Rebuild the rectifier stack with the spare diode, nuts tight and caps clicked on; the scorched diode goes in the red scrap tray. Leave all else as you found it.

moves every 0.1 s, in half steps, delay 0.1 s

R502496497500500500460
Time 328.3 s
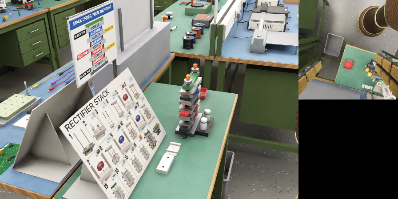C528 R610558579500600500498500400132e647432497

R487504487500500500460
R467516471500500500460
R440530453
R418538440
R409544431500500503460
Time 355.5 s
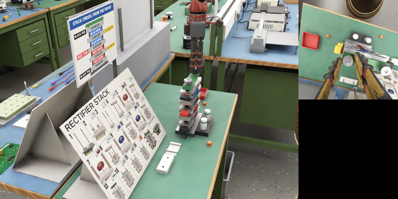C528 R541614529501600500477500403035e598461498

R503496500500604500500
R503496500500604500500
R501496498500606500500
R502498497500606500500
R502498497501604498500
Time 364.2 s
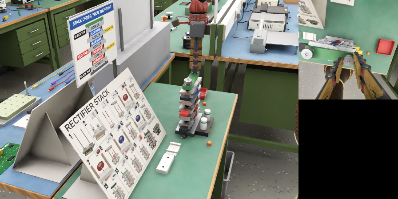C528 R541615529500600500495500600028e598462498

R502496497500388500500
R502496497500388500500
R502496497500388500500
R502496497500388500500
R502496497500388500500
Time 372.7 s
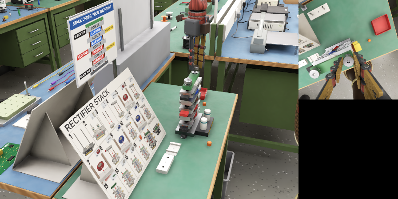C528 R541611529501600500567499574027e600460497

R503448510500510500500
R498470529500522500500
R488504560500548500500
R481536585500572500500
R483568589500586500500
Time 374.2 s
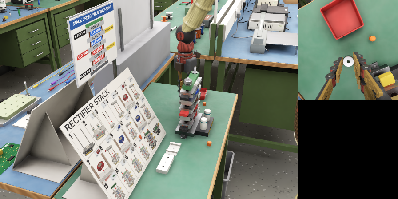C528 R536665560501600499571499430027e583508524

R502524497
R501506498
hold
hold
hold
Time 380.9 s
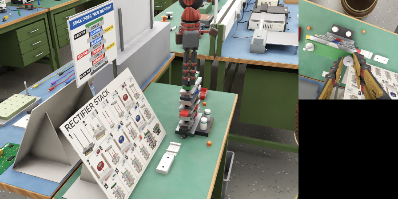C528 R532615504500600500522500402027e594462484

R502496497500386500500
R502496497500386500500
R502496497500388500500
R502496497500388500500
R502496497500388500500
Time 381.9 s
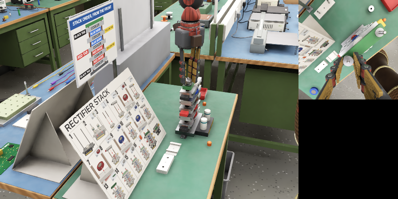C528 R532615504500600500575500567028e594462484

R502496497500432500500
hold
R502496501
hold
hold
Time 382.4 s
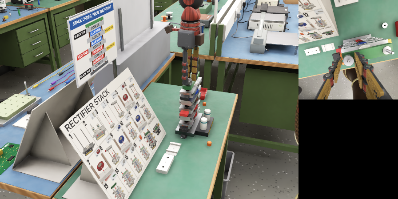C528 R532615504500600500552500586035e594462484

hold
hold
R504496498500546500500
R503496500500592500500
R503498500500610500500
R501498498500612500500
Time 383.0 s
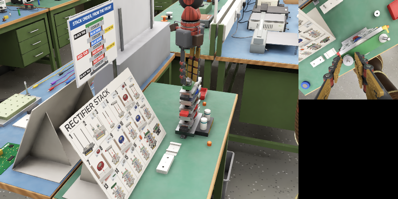C528 R532615504500600500588500547035e594462484

R501498498500612500500
R501496498500612500500
R503496500500612500500
R503496500501612498500
R503496500501612498500
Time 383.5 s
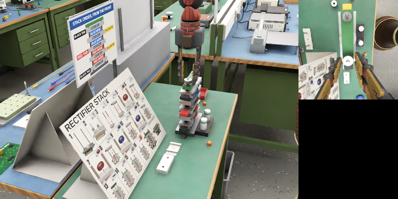C528 R532615504501600500585500448035e593462484

R501496498500612500500
R503498500500614500500
R503498500500614500500
R503496500502612501500
R503496500502612501500
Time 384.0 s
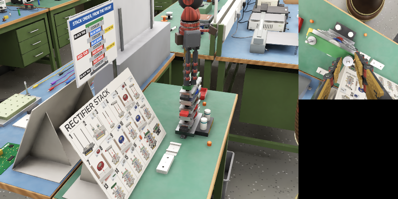C528 R532615504500600500498500400035e594462484

R502496497500612500500
R501496498500612500500
R501496498500612500500
R503498500500612500500
R503498500500612500500
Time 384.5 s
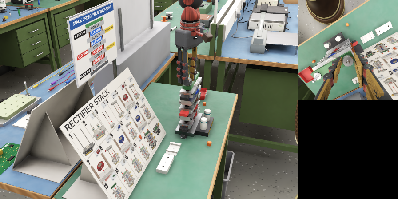C528 R532615503501600500418501442035e593462484

R503496500500612500500
R503496500500612500500
R503496500502612501500
R501498498502612501500
R502496497500612500500
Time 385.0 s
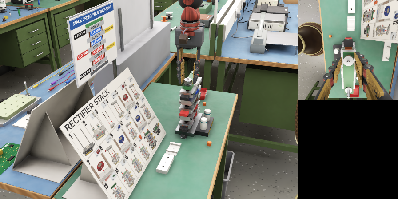C528 R532615504501600500414500550035e593462484

R501496498500612500500
R503496500502612501465
R503498500502612501500
R503498500500604500500
R501496498500566500500
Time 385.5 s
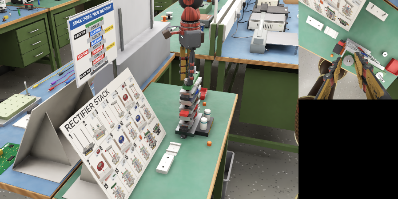C528 R532615504501600500489500599032e594462484

R501496498500518500500
R501496498500458500500
R501496498499412502500
R501496498499390502500
R501496498499386502500
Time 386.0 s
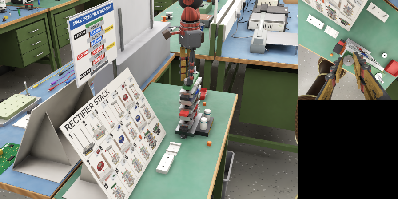C528 R532615504501600500456500590028e593462484

R501496498500388500500
R501496498500388500500
R501496498500388500500
R502496497500388500500
R502496497500388500500
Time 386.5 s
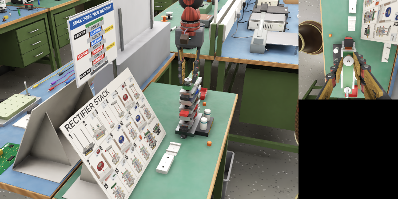C528 R532615504500600501400500508027e594462484

R502496497498388499500
R502496497498386499500
R502496497500386500500
R502496497500388500500
R502496497500388500500
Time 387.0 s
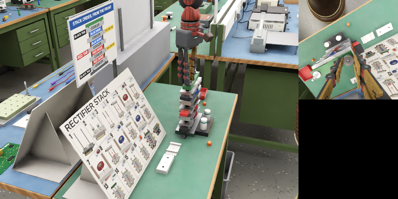C528 R532615504500600500435500424027e594462484

R502496497500388500500
R502496497500388500500
R504496495500388500500
R502496497500388500500
R504496498500388500500
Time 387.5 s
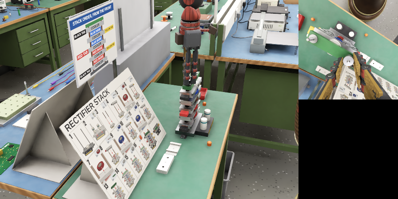C528 R531615504500600500542500409027e594462484

R504496498501388498500
R504496498501386498500
R504496498500386500500
R504496498500388500500
R504496498500388500500
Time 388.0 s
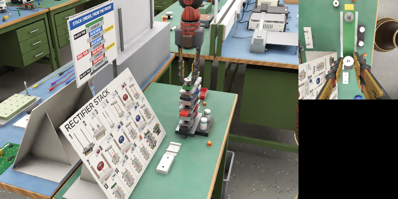C528 R531615504500600500598500480027e594462484

R504496498500388500500
R504496498500388500510
R503496500500388500507
R503496500500394500500
R503496500500434500500
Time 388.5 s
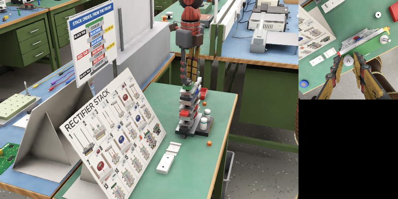C528 R532615504500600500560500580027e594462484

R503496500500476500500
hold
R501496498
hold
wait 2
R503496500500546500500
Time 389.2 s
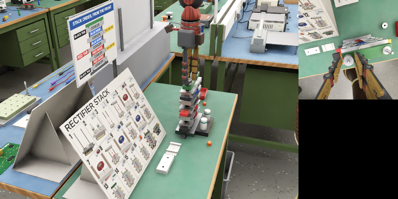C528 R532615504500600500551500586035e594462484

R503496500500592500500
R503496500500610500500
R501498498500612500500
R501498498500614500500
R503496500500612500500
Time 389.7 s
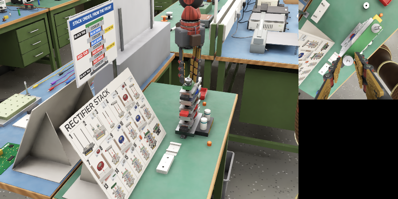C528 R532615504500600500598500518035e594462484

R503496500501612498500
R503496500501612498500
R501498498500612500500
R501498498502612501500
R503496500500612500500
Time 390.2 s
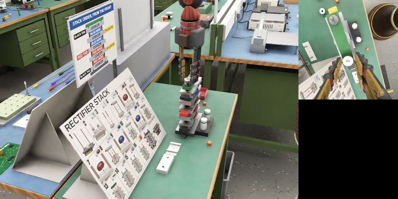C528 R532614504501600500573500432035e594462484

R503496500500612500500
R503496500500612500500
R501498498500612500500
R501496498500614500500
R503496500500614500500
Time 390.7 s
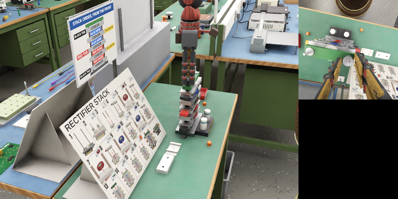C528 R532615504501600500468500405035e594462484

R503496500502612501500
R503498500502612501500
R504496498500612500500
R503496500500612500500
R501496498500612500500
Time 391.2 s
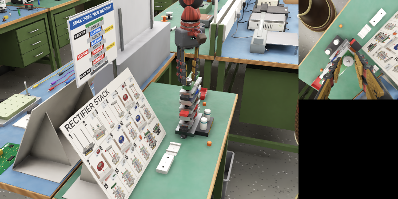C528 R532614504501600500402501480035e594462484

R501498498500612500500
R501498498500612500500
R503496500502612501500
R503496500502612501500
R504496498500612500465
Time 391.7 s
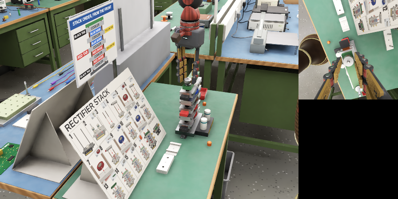C528 R532615504501600500426500567035e594462484

R503498500500612500500
R501496498502604501500
R501496498502566501500
R501496498500518500500
R503498500500458500500
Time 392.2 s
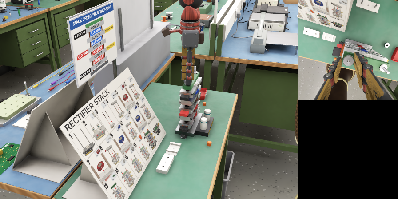C528 R532614504501600501507499600029e594462484

R503498500500412500500
R503498500500390500500
R503498500500388500500
R501498498500388500500
R501498498498388499500
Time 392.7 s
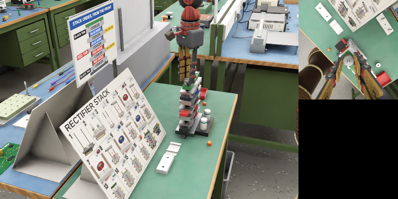C528 R532614504500600501439500579028e594462484

R501498498498386499500
R501498498500386500500
R501498498500388500500
R501498498498388499500
R502496497498388499500
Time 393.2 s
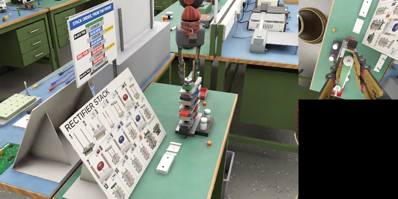C528 R532614504500600501403500477027e594462484

R502496497500388500500
R502496497500388500500
R502496497500388500500
R502496497500388500500
R502496497500388500500
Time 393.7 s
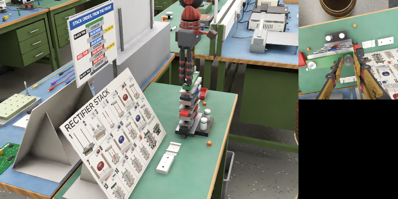C528 R532614504500600500471500404027e594462484

R502496497500386500500
R502496497500386500500
R502496497500388500500
R502496497500388500500
R502496497500388500500
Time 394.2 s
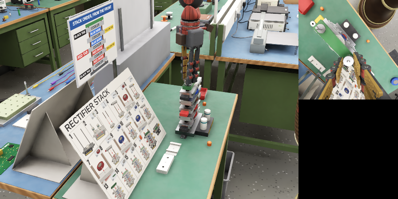C528 R531614504500600500568500427027e594462484

R502496497500388500500
R504496498500388500500
R504496498500388500500
R504496498500388500500
R504496498500388500510
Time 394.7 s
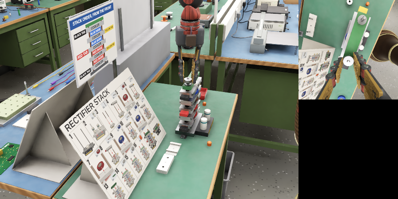C528 R531614504500600500598500521027e594461484

R504496498500386500507
R504496498500394500500
R504496498500434500500
R503496500500476500500
hold
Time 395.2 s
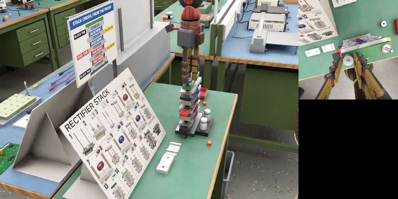C528 R532614504500600500551500586035e594461484

R500498500
hold
hold
hold
R504496498500546500500
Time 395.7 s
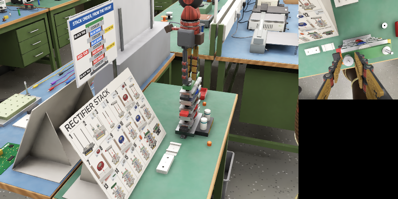C528 R532614504501600500551500586035e594462484

R503496500500592500500
R501496498502612501500
R501496498502612501500
R503498500500612500500
R503498500500612500500
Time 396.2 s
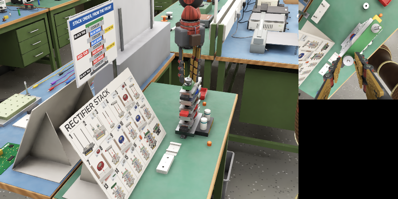C528 R532614504500600500598500518035e594461484

R503496500500612500500
R501496498500612500500
R503496500500612500500
R503498500500612500500
R503496500500614500500
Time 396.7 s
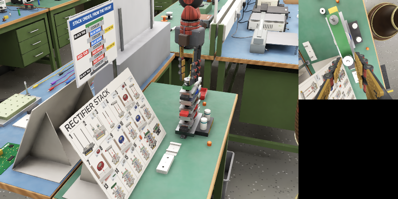C528 R532614504500600500573500432035e594462484

R501496498500614500500
R501496498500612500500
R503498500500612500500
R503498500500612500500
R503496500500612500500
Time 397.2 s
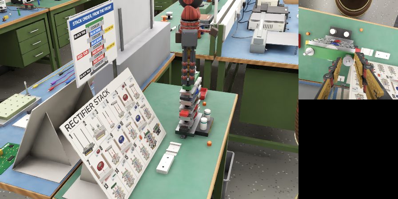C528 R532614504500600500468500405035e594462484

R501496498500612500500
R501496498500612500500
R504498498500612500500
R503496500502612501500
R503496500502612501500
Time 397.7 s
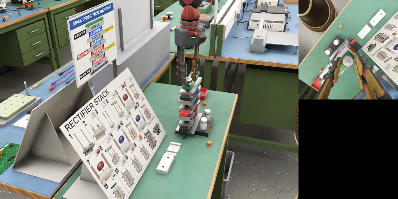C528 R532614504501600500402501480035e594462484

R501496498500612500500
R504498498500612500500
R503498500500612500500
R501496498500612500500
R501496498500612500465
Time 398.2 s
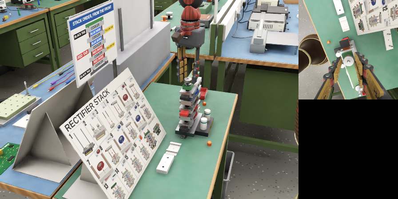C528 R532614504501600500433500574035e594462484

R501496498502612501500
R503498500502606501500
R503496500500566500500
R503496500500516500500
R504496498500458500500
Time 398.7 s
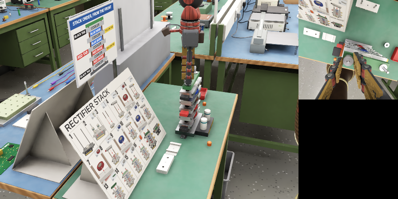C528 R532614504501600500507500600028e594462484

R504496498500412500500
R504496498500392500500
R502496497500388500500
R502496497500386500500
R502496497500386500500
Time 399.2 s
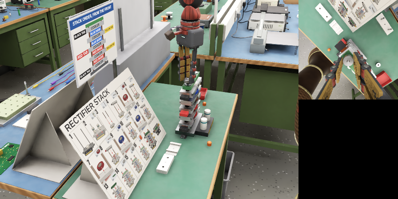C528 R532614504500600501431500572028e594461484

R502496497498388499500
R502496497498388499500
R502496497500388500500
R502496497500388500500
R502496497498388499500
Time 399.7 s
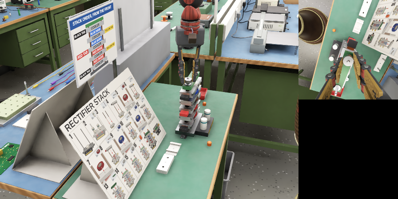C528 R532614504500600501403500477027e594461484

R502496497498388499500
R502496497500388500500
R502496497500386500500
R502496497500386500500
R502496497500388500500
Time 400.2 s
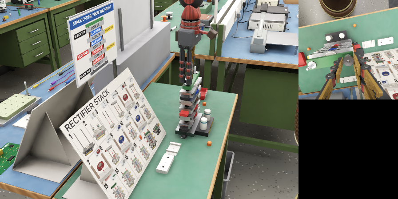C528 R532614504500600500471500404027e594461484

R502496497500388500500
R502496497500388500500
R502496497500388500500
R502496497500388500500
R502496497500388500500
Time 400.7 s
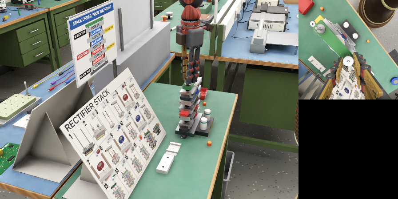C528 R532614504500600500568500427027e594461484

R502496497500388500500
R502496497500388500500
R502496497500388500500
R502496497500386500500
R502496497500386500510
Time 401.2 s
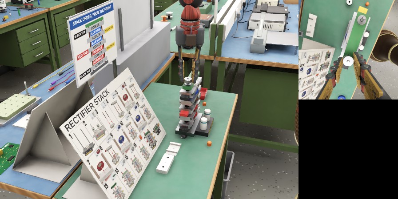C528 R532614504500600500599500511027e594461484

R502496497500388500507
R502496497500396500500
R502496497500434500500
R504496498500476500500
R503496500
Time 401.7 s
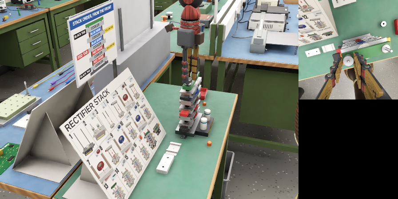C528 R532614503501600500551500586034e594461484

hold
hold
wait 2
R501496498500544500500
R501496498500590500500
R503498500500608500500
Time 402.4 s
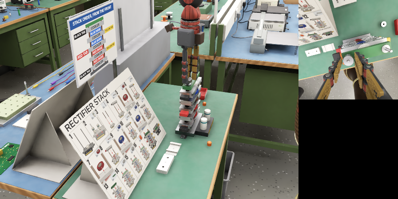C528 R532614504501600500569500573035e594461484

R503498500502608501500
R503498500502608501500
R501496498500610500500
R503496500500610500500
R503496500500608500500
